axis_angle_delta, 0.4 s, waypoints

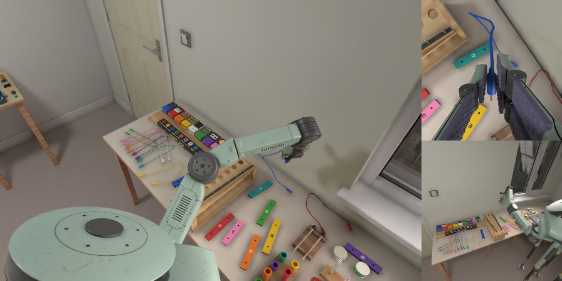R 730 -445 292, 38 6 -92, 18 -98 0, 11. Base. Camera -33 -193 1108, 71 5 -70, 7 -100 -1

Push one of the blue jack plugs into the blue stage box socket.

position: -0.7 -0.3 7.8; rotation: -0.02 -0.20 -0.98 33.8; gripper: 0.8
